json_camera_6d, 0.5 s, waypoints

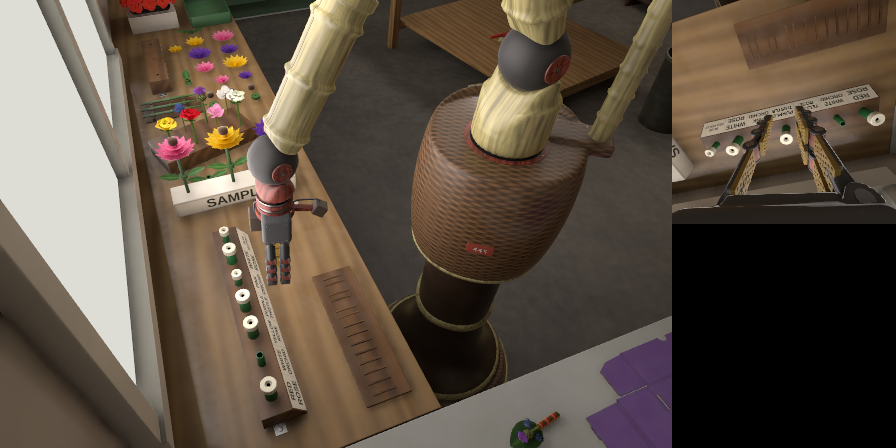R -118 88 948, -6 69 72, 16 72 -68, 36. Base. Camera 1772, 0 -68 -73
{"arm": {"position": [-0.118, 0.088, 0.948], "rotation": [0.985, -0.073, 0.155, 0.160, 0.718, -0.678], "gripper": 0.036}, "base": [0.000, 0.000, 0.000]}

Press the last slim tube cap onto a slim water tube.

{"arm": {"position": [-0.115, -0.010, 1.051], "rotation": [0.872, 0.410, -0.268, -0.485, 0.644, -0.592], "gripper": 0.036}, "base": [0.000, 0.000, 0.000]}
